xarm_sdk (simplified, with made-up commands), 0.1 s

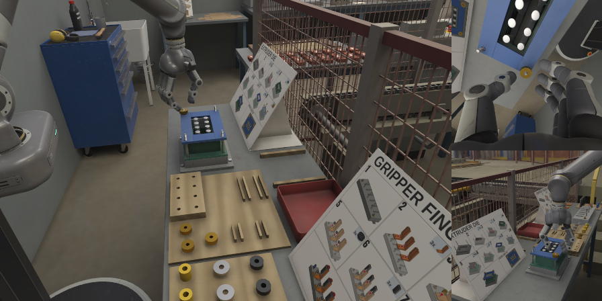R 543 240 1024, 1 1 -100, -97 -22 -1, 42, tips 0 -33 176, 30 31 178, 0 32 178, -30 31 178. Base. Camera 340 -745 1427, 29 80 -53, 93 -36 -4
arm.set_servo_cartesian([542.7, 239.9, 1023.9, -179.6, 0.2, -77.1])
arm.set_gripper_position(234)
arm.move_thumb(0.0, -33.4, 175.8)
arm.move_index(30.3, 31.1, 178.0)
arm.move_middle(0.0, 31.8, 178.3)
arm.move_ring(-30.3, 30.9, 178.2)
base.move(0.0, 0.0, 0.0)

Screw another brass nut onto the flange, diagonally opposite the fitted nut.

arm.set_servo_cartesian([538.7, 211.0, 1045.3, -180.0, 0.0, -72.1])
arm.set_gripper_position(233)
arm.move_thumb(0.0, -33.3, 175.9)
arm.move_index(30.3, 31.5, 178.1)
arm.move_middle(0.0, 32.2, 178.1)
arm.move_ring(-30.3, 31.3, 178.2)
